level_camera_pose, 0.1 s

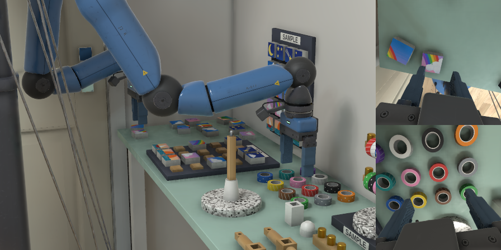R 254 491 1424, 0 100 0, 32 0 -95, 94. L -160 503 1927, 0 100 -1, 38 -1 -93, 46. Base. Camera 568, 0 26 96, 100 1 0
R563623606500600500532500405094 L460626732500600499538499407046 B500500500

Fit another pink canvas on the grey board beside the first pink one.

R564623606 L459628735500600500538500408046
